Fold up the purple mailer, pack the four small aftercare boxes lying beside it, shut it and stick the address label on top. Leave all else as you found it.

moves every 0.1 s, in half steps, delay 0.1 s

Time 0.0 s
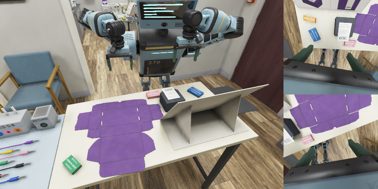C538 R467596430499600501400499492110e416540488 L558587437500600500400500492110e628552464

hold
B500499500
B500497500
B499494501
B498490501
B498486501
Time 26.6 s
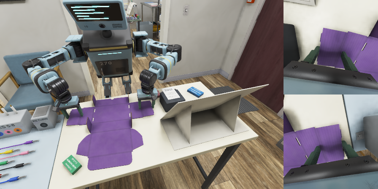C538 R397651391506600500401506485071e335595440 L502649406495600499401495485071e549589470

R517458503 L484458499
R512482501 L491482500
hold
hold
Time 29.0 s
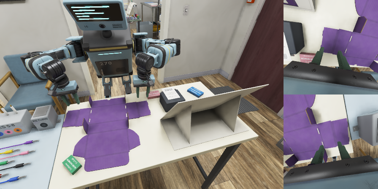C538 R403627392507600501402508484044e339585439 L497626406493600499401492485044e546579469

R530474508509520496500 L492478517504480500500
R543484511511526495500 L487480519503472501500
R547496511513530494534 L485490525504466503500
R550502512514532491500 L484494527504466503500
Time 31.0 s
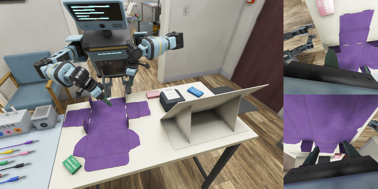C538 R449633402547587514455510589078e357593433 L478625433485599499482497402000e551572476

R508544498514534491500 L479520516504466503500
R504544498514532491500 L481518516504466503500
R504538498512528492500e482516504 L483516515504470503500
R501524497507518497500e488506503 L489510510503480501500
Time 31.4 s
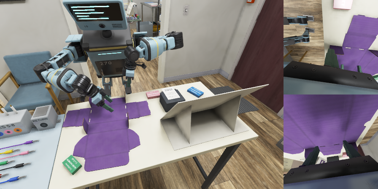C538 R451642402556582511478502598078e354599434 L474629436484599498508499400000e550571475

R499510498502508499500 L495504504
hold
hold
hold
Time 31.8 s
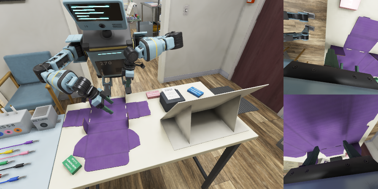C538 R451645402557582509484500599078e352600434 L472630437483599498514500401000e550571475

R500498500500498500500
R500502500500496500500
R500522500
R500540500
R500536500
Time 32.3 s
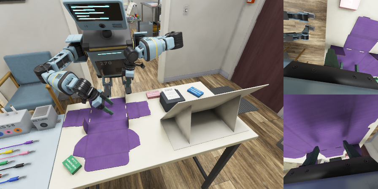C538 R451646402557582510483500598078e353601434 L472630437483599498514500401000e550571475

R502520499
R512510501
R523510502500502500500 L502502499
R530510504
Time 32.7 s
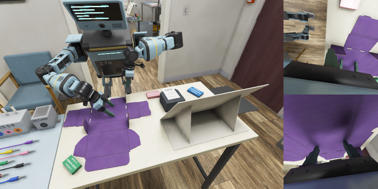C538 R453651402557581510483500598078e354604434 L472630437484599497514500401000e550571475

R529506504498504501492 L503502496500502500540
R520486504 L514500487498516501540
R507462501 L527500477497530499540
R503446501e499468498 L533500471496534497540
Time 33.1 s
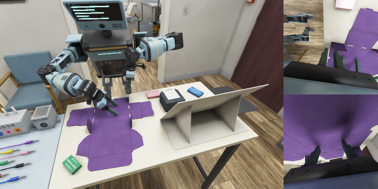C538 R457649403557582509484500599070e357603433 L475630435483599498506499400026e550572475

R498444501498498501500e499464498 L532500470496536497536
R493446499495488503500 L532500470496538497500
R487450500492476506500 L533502471496538497500e502508499
R474456497488468508500 L534500469495536498500e503504501
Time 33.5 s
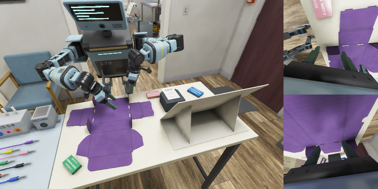C538 R457638403556582509481502598070e357597433 L481630430485599500481497402070e552575475

R461468496488466508500 L534500469495536498500e503504501
R451482494487468506500 L532500470496538495500
R446492492485468507500 L532500470496538495500
R444498489486468509500 L532502470496538497500
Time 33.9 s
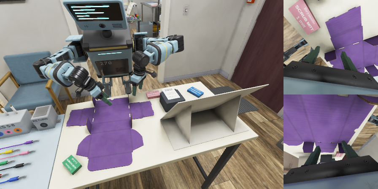C538 R449631402549586514457509590070e356592433 L488630423487599500455494411070e552576475

R444500489486468509500 L533502471495536498500
R445502490488468508500 L533500471495536498500
R443502491488468508500 L532500470496536497500
R443502491486466509500e482492504 L532502470496538497500
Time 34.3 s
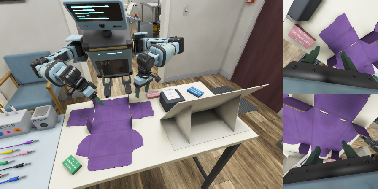C538 R435631399539591517434515573070e352592434 L496630415489599501429492430070e552578475

R445504490486466509500e477486508 L532506470496538497500
R445506490486468509500e477490508 L531512472495538498500
R444506489486468509500 L526520475495536498500
R444510489488468508500 L518534483496536495500
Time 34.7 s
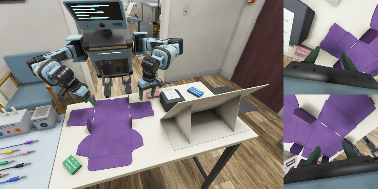C538 R423631397529595515417517553070e347590436 L503632409491600500412492453070e551580473

R446508488488468508500 L511540490496538495500
R446510488486468509500 L505542496495538498500
R444510489486468509500 L502540499495534498500
R446512488486466509500 L500524500497520499500
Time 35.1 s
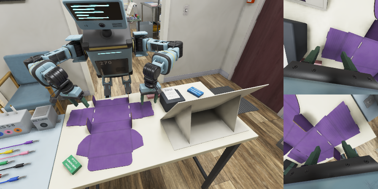C538 R412633395521597512407516532070e342590437 L505640407493600499403493477070e551584472

R446514488486466509500 L500508500
R448518489488468508500
R453524489488468508500
R467536491486468509500e480504509
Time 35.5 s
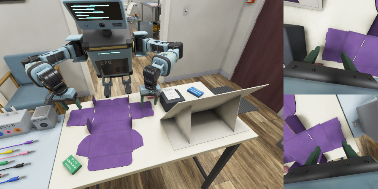C538 R399637392512599507401512503070e336591440 L505643407493600499401493486070e552586472

R484542494487472506500
R495528498493482503500
R499510498496492502500
hold
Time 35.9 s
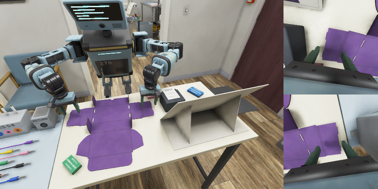C538 R395644391507600501402508484070e333593441 L505643407493600499401493485070e552586472

hold
R501522497 L491520495
R503542496 L485538492
R503544496 L489542494502502499500e488508488
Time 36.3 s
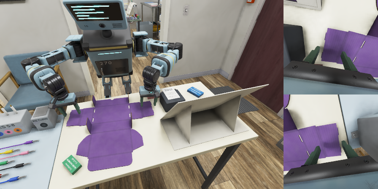C538 R396647391507600501402507484070e333594441 L504646407493600499401493485070e551587472

R504530498 L492530497e492508493
R510514502 L488514499e496508497
R515502504 L486502498e494498496
R514488502 L486488498e495490498
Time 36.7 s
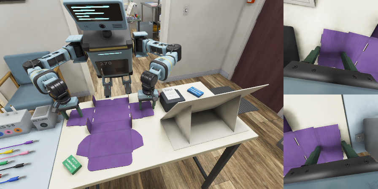C538 R397652390507600500402507484070e334597440 L502651406494600499401494486070e549589470

R512470501 L488470499e498488501
R518452505 L484452499499500503500e495480498
R520444506 L479444499
R517458503 L483460497
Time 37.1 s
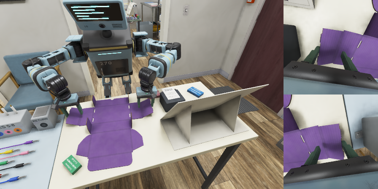C538 R398646391506600501401506484070e336594440 L501645406494600500401494486070e548586469

R509482500 L490484498
hold
L497498499
hold
R503500501
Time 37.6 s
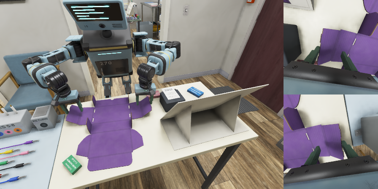C538 R400641391507600501401507484070e337592439 L499640405494600499401494486070e547584469

R505496502 L496496500
R522472505 L479472497
R544446508 L458446495
R560438510e542462487 L441438492
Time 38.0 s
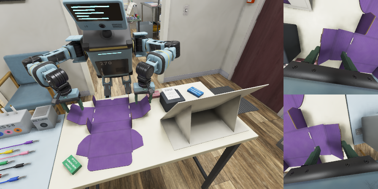C538 R403637391507600501401507484070e338591439 L496636405494600499401494486070e546583468

R569446512501500497490 L431448490499500503490
R571468511502500495500 L431468488498500505500
R567492511503500492481 L433490489499500507485
R561502509501500488500 L436502490499500512500
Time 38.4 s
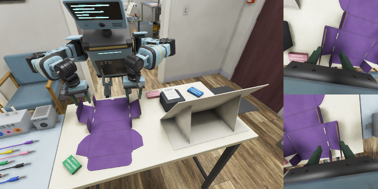C538 R417628394509600501402509484053e348585436 L482626403492600499401491486053e537577463

R560504510500500487500 L439506491497500512500
R553504509502500490500 L448506493498500510500
R538504506501500493494 L464504495499500507493
R486502498499500498500e484498503 L516502501499500503500
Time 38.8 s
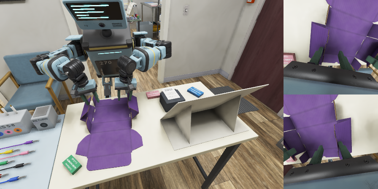C538 R428628396516599502402516485050e355587434 L471627401485599498402485486050e531579460

R431500490499500503500e449492513 L566500509501500497500e544496524
R407502486499500507500 L590500513501500493500
R409502485499500512500 L590500513501500488500
R416502486499500512500 L587502512503500488500
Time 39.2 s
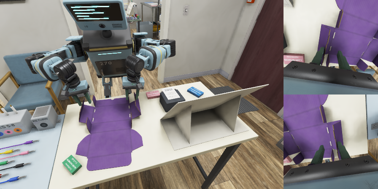C538 R415629394513599501402513485044e347586436 L483627403487599498402487486043e537579463

R423490487500500509500 L578492512502500490500
R453474493 L545480512
R488460499 L511472510501498497500
R517462503504510500500 L494472511502490499500
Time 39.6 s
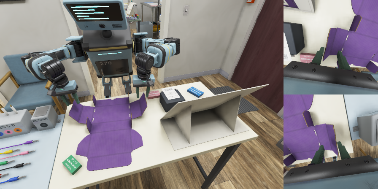C538 R402625392508600501402508485044e339586439 L496625406493600499401493486043e545578469

R532472507507520497500 L492474515503480501500
R543486511511526495500e525488493 L490482520504472503500e504494503
R547496511512530492534 L485488525504468503500e507486510
R547500511514534491500 L482494528504466503500
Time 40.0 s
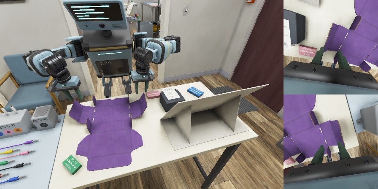C538 R410620393511599506401511501044e344582437 L494620409492600500405493469043e546575470

R548502513515534493500 L482498528504464503500
R549504510514534491500 L482500528504464503500
R549508510514532491500 L481502526504466503460
R547510511514532491500 L481502526505466502460
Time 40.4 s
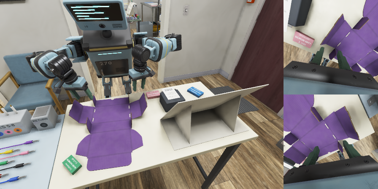C538 R419620395518598511404515524078e350583436 L491619415491600500415492448043e547573472

R547512511514534491500 L482502528505466502460
R546514509514534491500e512506497 L482502528504464503500
R546514509512532492500 L481504526504466503500
R546516509512532492500 L481504526504466503500e503490507
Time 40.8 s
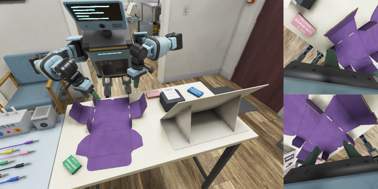C538 R431623398529594515416517552078e353586434 L486620422489599500435493425000e549572474

R544520508515532493500 L481506526504466503500e504488509
R544518508514534491500 L481508525504464503500
R545516508514534491500 L481510525505464502500
R543520507514534491500 L480512523505466502500
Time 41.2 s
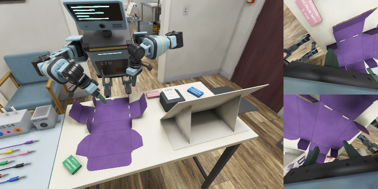C538 R441627400538591516433515573078e356589433 L482622427487599500457494410000e550570475

R543522507514532491500 L481514520504466503500
R536528505512532492500 L480516518504466503500
R529534504512534492500 L480518518504466503500
R518538501514534491500 L480520518504466503500
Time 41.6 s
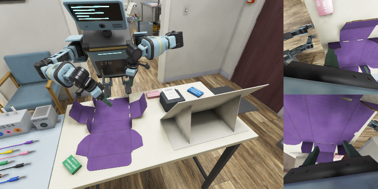C538 R449633401547587514455510589078e358593433 L478625432485599499482497402000e550570476

R511544499514532491500e484524503 L479520516504464503500e498494501
R504544498512530492500 L481518516504466503500e495494498
R501540497512530492500 L483516515504470503500e497496499
R501524497509520496500 L489512510503480501500
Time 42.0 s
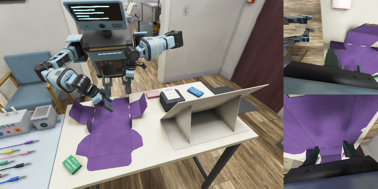C538 R451642401555583510478503598078e354598433 L474629436483599498508499400000e550570475

R500510500
hold
L501500502
hold
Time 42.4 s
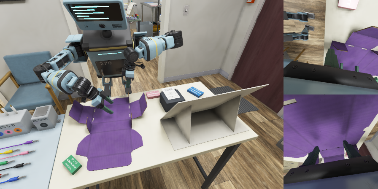C538 R452644401557582509484500599078e353600434 L473630436483599498514500401000e549569475

hold
R473466495499500503500 L528506498500500504500
R443432491498500505500 L557510495499500507500
R429424489498502505500 L571510496499500507500
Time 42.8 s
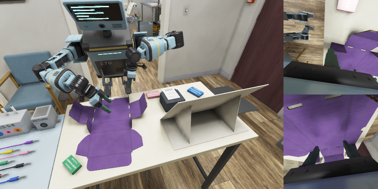C538 R449642401556582509484500599078e351599434 L475631436482598498514500401000e551570477

R422438488501500506500 L571510496499500507500
R409458485501500506500e448474520 L569512497500500509500
R402478484501500506500e441482525 L568512495500500509500e540520548
R398490484499500507500e444492526 L566510491499500507500
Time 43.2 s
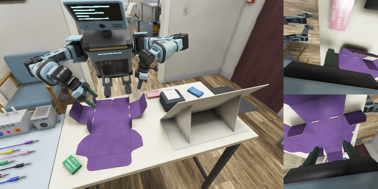C538 R429628398552585508485500599078e340592438 L492633435475597497514500401000e563577487

R397492482499500507500e448498526 L563510484499500507500
R397492482499500507500e453498526 L545516464499500507500
R396494480e454496528 L527516443499500507500
R399500481500500504500e458496528 L506514433499502507500
